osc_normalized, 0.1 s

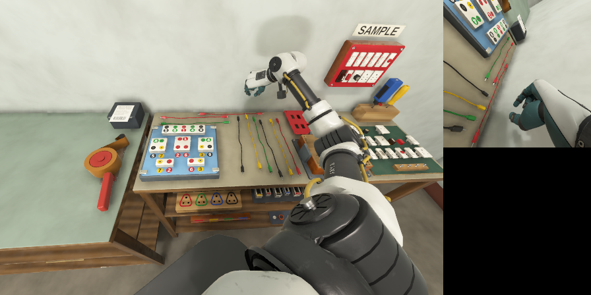R 529 -596 157, 33 -36 -87, 73 69 -1, 5, tips 15 32 124, 16 61 126, 6 43 75, -10 40 66, -22 39 59. Base. Head -38 46. Camera 95 -55 578, 48 -42 -77, -61 -79 5

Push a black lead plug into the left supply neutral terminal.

[0.029, 0.046, -0.049, -0.004, -0.007, 0.067, 0.91, 0.000, 0.000, 0.000, 0.000, 0.000, 0.000, 0.000, 0.000, 0.000, 0.000, 0.000, 0.000, 0.000, 0.000, 0.000, 0.000, 0.000, 0.000, 0.000, 0.000]
